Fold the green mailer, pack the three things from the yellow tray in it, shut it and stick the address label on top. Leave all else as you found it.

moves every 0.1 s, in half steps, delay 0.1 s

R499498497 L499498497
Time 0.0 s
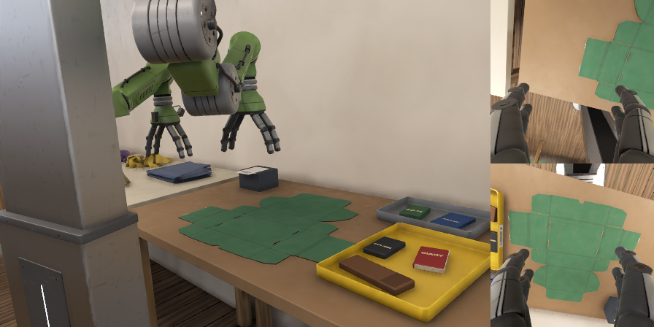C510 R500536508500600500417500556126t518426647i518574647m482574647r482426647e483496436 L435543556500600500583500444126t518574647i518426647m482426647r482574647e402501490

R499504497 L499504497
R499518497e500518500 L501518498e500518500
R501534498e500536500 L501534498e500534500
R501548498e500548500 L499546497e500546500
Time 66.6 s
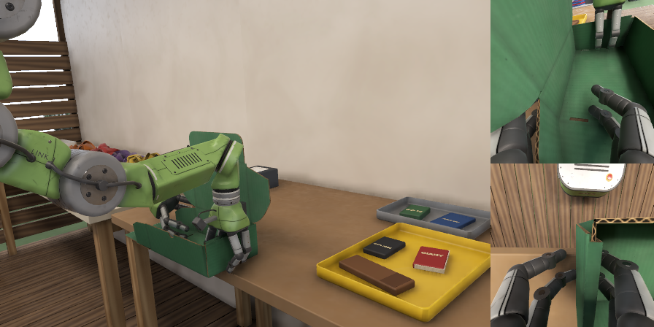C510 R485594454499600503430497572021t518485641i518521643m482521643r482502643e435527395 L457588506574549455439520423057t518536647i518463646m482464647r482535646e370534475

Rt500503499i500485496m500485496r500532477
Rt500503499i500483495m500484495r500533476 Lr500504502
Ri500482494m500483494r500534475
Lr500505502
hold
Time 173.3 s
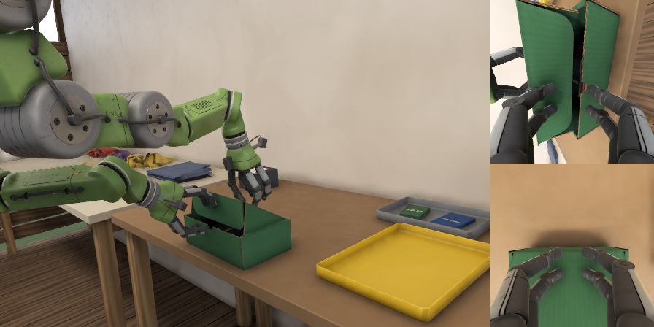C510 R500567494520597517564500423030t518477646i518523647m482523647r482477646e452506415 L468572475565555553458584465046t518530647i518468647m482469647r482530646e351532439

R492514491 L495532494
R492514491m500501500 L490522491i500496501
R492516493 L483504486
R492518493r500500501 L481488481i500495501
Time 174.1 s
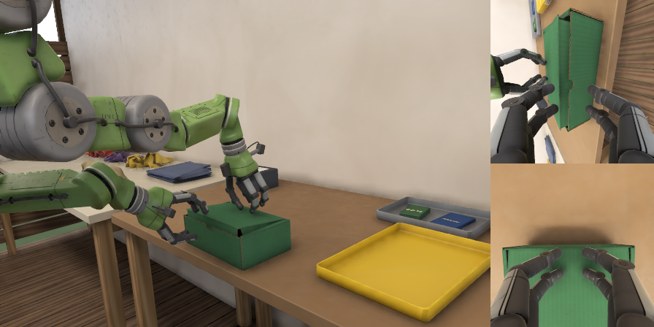C510 R498571493520597517564500423030t518477646i518523647m482524646r482478647e451508413 L463571469565554554459584465049t518530647i518466648m482470647r482530646e346532440

R494518494 L497416476506500494500
R495516494 L498438480504498493500
R497514495 L499470491
R497516495r500499500
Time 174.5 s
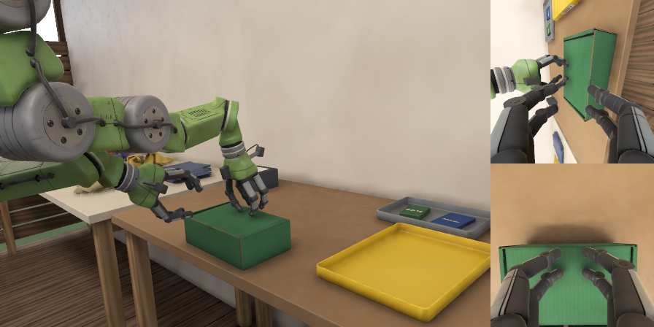C510 R498572492520597517564500423030t518477646i518523647m482523647r482477647e450508413 L462557465567550555462587467045t518530647i518469647m482470647r482530646e344530442

hold
R495500494r500499500
R499478491m500500501
R510458469
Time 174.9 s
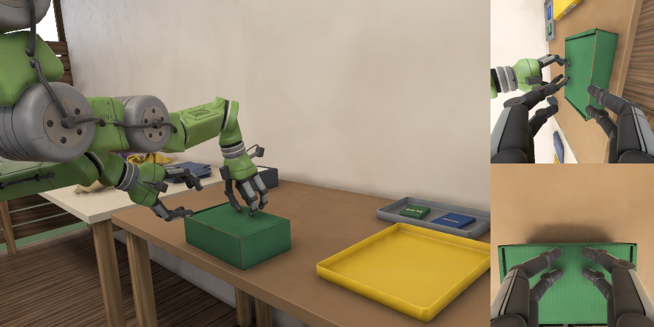C510 R497572492519597516564500423030t518477646i518523647m482523647r482477647e450508413 L462557466566550556462587467045t518530647i518470647m482470647r482530646e345530442

R527452433499500502500
R537462403m500500499
R545468390497500503500
R546474389496500505500
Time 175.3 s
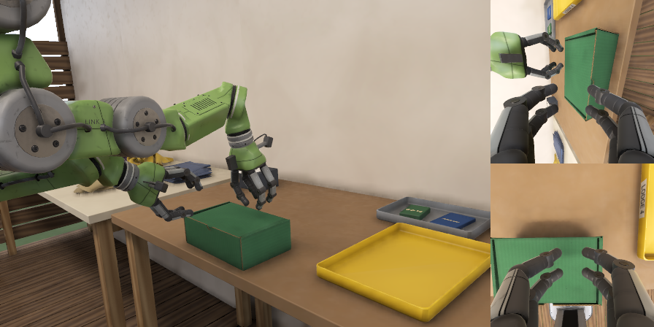C510 R503563477519597516564500423030t518477646i518523647m482523647r482477647e450508404 L462557465567550556462587467045t518530647i518470647m482470647r482530646e344530442

R547476391494500505500
R534482418
R516490461
R504496489497502501500
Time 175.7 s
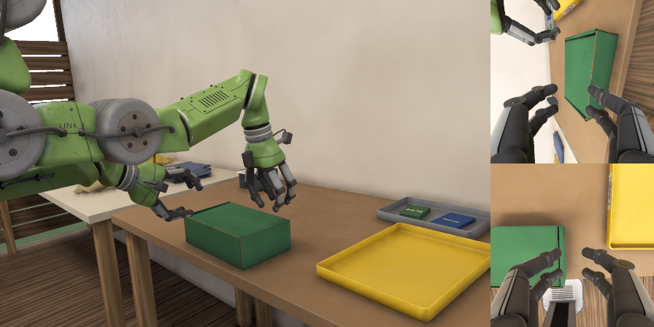C510 R511559458516598514564500423030t518477646i518523647m482523646r482477647e450508393 L462557465566550556462587468045t518530647i518470647m482470647r482530646e344530442

hold
hold
hold
hold
R499498497 L497498497
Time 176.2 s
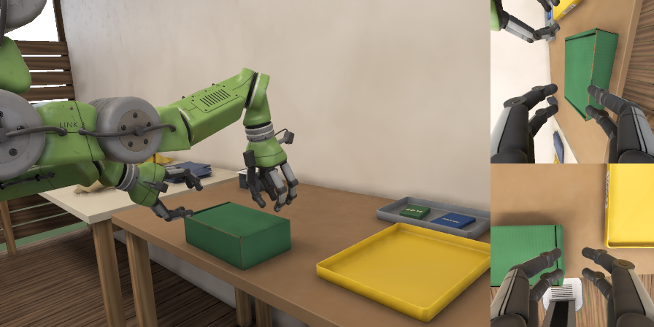C510 R512559458516598513564500423030t518477646i518523647m482523646r482477647e451508393 L462557465566550556462587467045t518530647i518470647m482470647r482530646e344530442

hold
L499498497
hold
hold
B501501500
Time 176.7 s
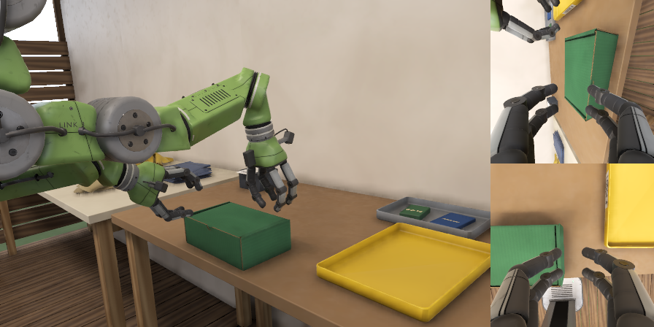C510 R512559458516598513564500423030t518477646i518523647m482523646r482477647e451508393 L462556465566550556462587468045t518530647i518470647m482470647r482530646e344530442

B507505499
B517514498
B529523496
B539530495
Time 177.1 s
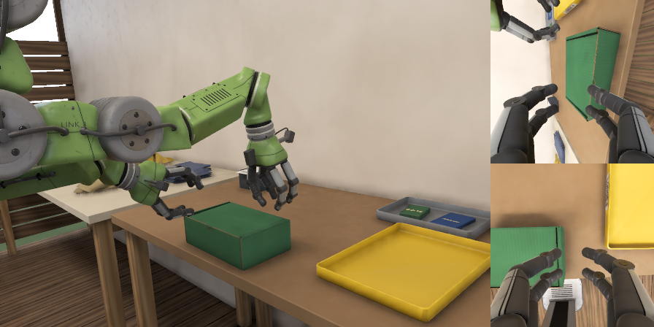C510 R512558460516598514563500423030t518477646i518523647m482523646r482477647e451508397 L463556467567549556462587468045t518530647i518470647m482470647r482530646e345530446

B545535494
B548538494
B548537494
B544534494
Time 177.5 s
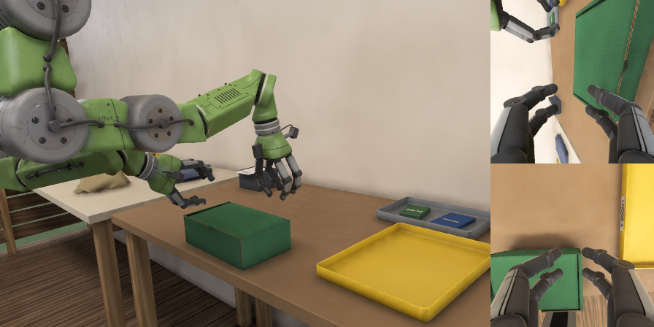C510 R518559482516598513562500422030t518477646i518523647m482523646r482477647e456508418 L469557490567550554462587468045t518530647i518470647m482470647r482530646e350530469

B537528495
B527521497
L499496491502500501500 B515512498
hold
